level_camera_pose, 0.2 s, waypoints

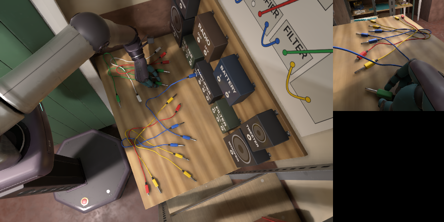R -9 878 419, 64 76 -13, -20 0 -98, 7, tips 16 30 124, 15 62 125, 6 43 74, -10 40 66, -22 39 59. Base. Camera 892, 4 95 30, 100 -4 0
R498720355564576487480500402007t500500500i500500500m500500500r500500500l500500500 B500500500

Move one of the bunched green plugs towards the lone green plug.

R498720355563577488480501402000t499506500i501493500
